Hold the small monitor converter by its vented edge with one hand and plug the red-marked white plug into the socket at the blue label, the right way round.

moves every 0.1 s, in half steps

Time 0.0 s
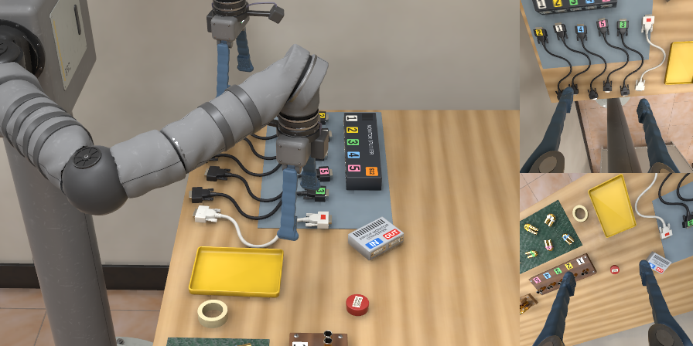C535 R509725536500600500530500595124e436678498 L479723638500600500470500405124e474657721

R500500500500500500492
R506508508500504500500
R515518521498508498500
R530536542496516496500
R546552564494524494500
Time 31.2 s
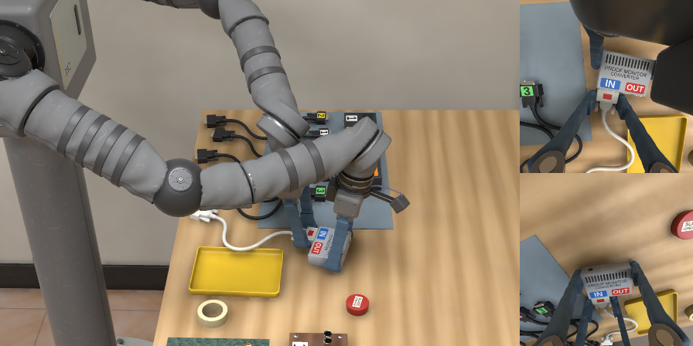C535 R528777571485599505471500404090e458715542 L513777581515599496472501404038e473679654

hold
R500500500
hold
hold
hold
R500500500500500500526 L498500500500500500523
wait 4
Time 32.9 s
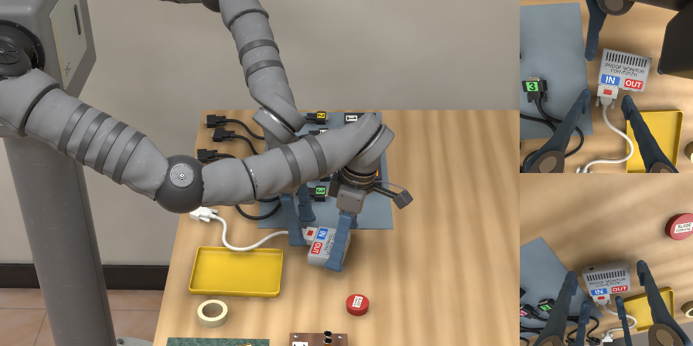C535 R530773570485599505471500404116e459713542 L511772582516599496472501404061e474676656

R525418481 L465418522
R523418477 L465418526
R519428475 L470430528
R515448479 L477448521
R511462485 L485462515
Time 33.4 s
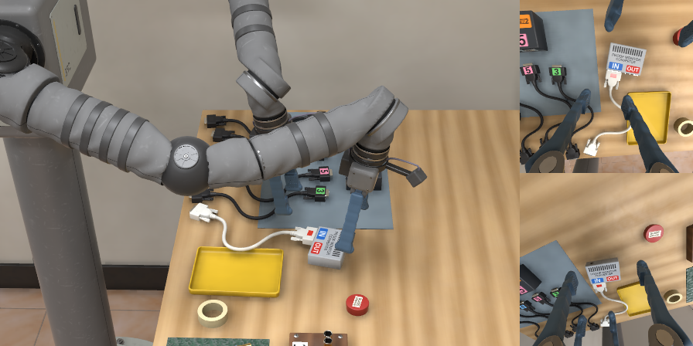C535 R534758565485599505470500404116e463703541 L504757587516599496472501404061e476661664

R506480492 L490480509
hold
hold
L500500500
hold
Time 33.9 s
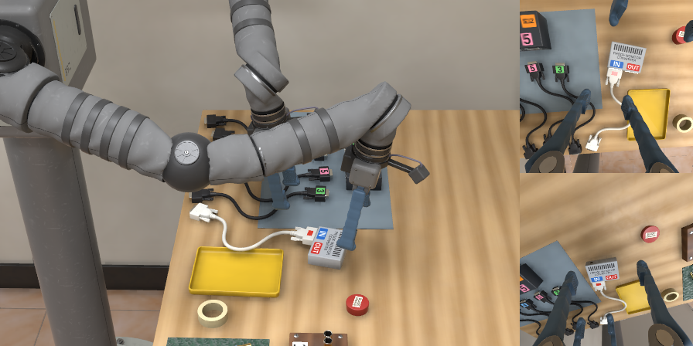C535 R534756564485599505470500404116e464702541 L504756588515599496472501404061e476659665

hold
hold
hold
hold
hold
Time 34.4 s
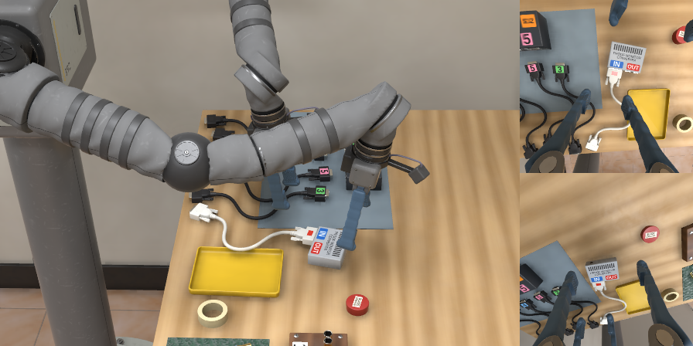C535 R534756564485599505470500404116e464702541 L504756588515599496472501404061e476659665

done
